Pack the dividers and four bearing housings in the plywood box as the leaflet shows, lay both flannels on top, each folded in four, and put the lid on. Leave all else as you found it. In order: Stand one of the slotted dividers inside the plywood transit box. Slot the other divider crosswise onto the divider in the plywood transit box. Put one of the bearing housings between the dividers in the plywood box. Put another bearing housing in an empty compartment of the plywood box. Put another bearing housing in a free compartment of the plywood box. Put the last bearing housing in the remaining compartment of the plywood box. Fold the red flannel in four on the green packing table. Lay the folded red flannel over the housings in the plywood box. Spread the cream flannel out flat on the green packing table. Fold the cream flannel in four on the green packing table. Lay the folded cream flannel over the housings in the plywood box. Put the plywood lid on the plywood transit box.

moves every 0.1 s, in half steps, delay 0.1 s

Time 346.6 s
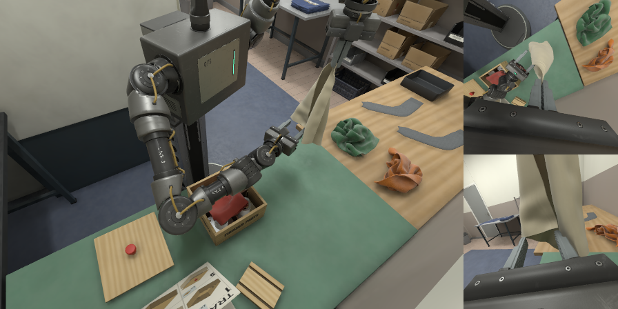C550 R570641405568500573573500432054e471644317 L580579401500600501598500482002e561515465

hold
L500498500500504500500
R500500500 L500498500500508500500
R503500499 L500500500500514500500
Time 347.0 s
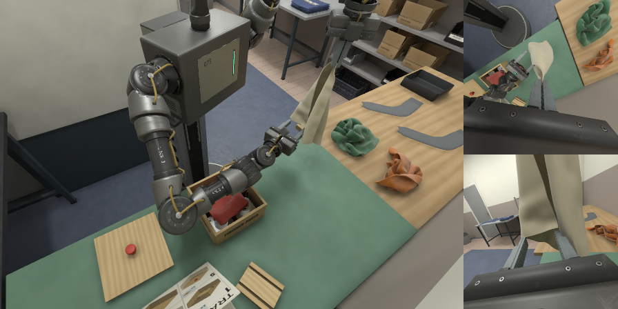C550 R570641405568500573573500432054e471644317 L580579401500600501598500482002e561515465

L500500500500520500500
R503500497 L500500500500528500500
L500500500500532500500
R503500497 L499500502500534500500
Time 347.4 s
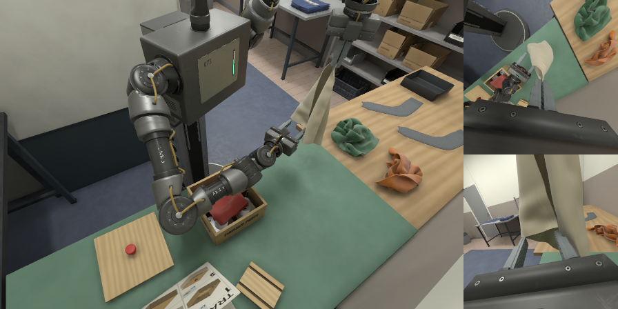C550 R570641404568500573573500432054e472644317 L580579401500600501594500467002e560514466

L499500502500534500500
R503498497 L499498502500532500500
L500500500500528500500e502500501
L500500500500522500500
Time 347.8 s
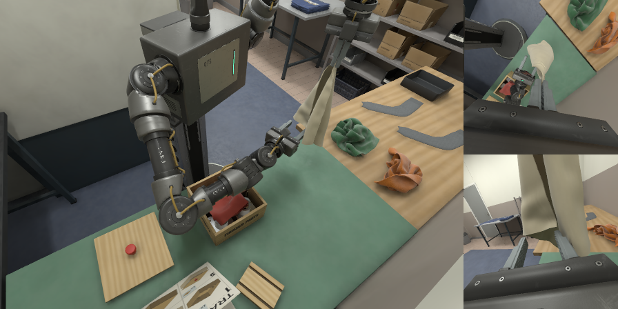C550 R571641404568500573573500432054e472644317 L580579401500600501587500450002e559514466

R501500498 L500500500500514500500
hold
hold
hold
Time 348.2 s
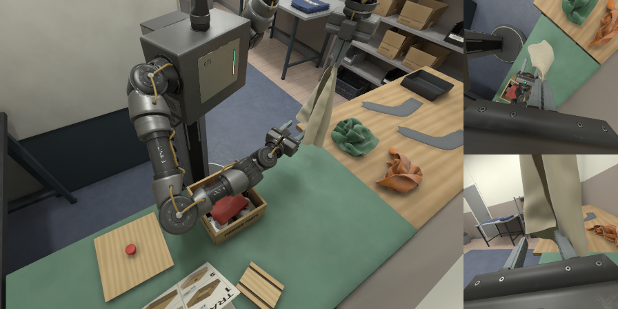C550 R571641404568500573573500432054e472644317 L580579401500600501581500441002e559514466

hold
hold
hold
hold
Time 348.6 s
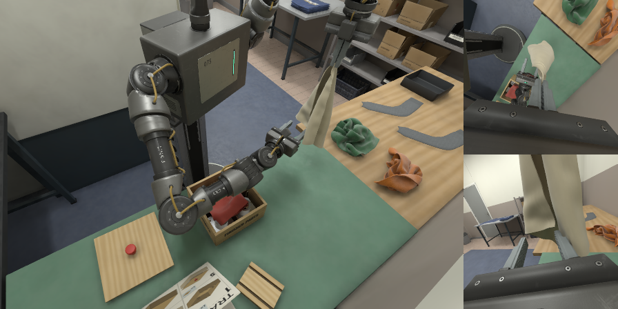C550 R571641404568500573573500432054e472644317 L580579401500600501581500441002e559514466

hold
hold
hold
hold
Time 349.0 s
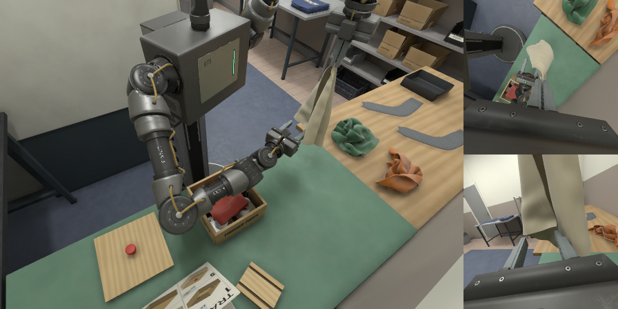C550 R571641404568500573573500432054e472644317 L580579401500600501581500441002e559514466

hold
hold
hold
hold
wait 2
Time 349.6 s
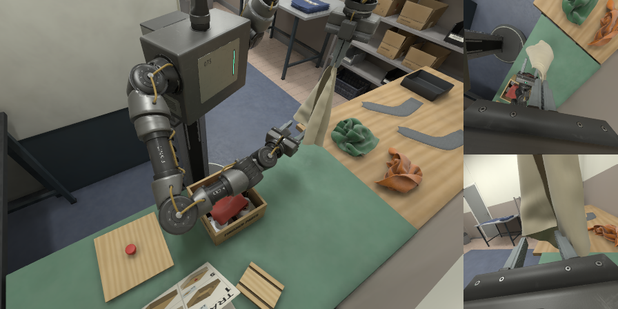C550 R571641404568500573573500432054e472644317 L580579401500600501581500441002e559514466

hold
hold
hold
hold
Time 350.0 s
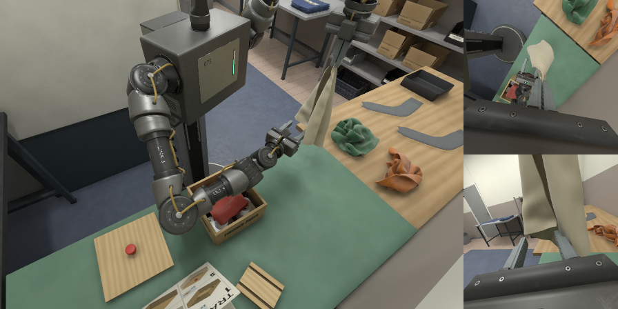C550 R571641404568500573573500432054e472644317 L580579401500600501581500441002e559514466

hold
hold
hold
R506500496
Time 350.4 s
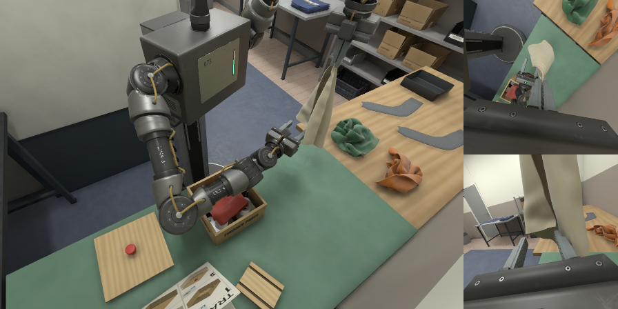C550 R571641404568500573573500432054e472644317 L580579401500600501581500441002e559514466

R510498491
R513492488
R510484491
R506474496
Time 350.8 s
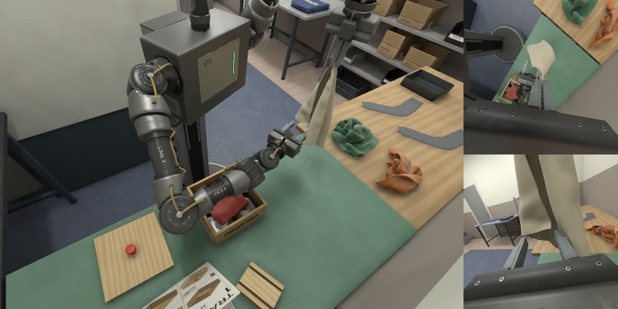C550 R573641402568500573573500432054e472643317 L580579401500600501581500441002e559514466

R501468498e508476490
R500464500
R500464500
R500468500
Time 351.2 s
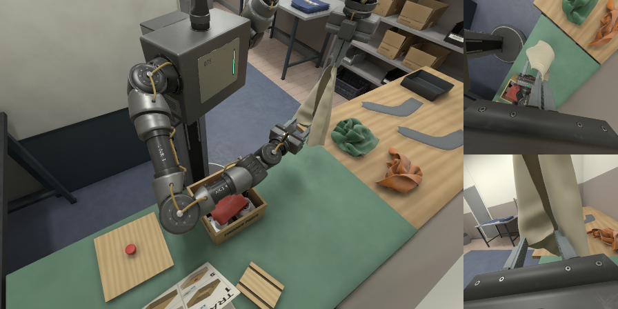C550 R573634402568500573573500432054e474638315 L580579401500600501581500441002e559514466

R500472500
hold
R499494502
hold
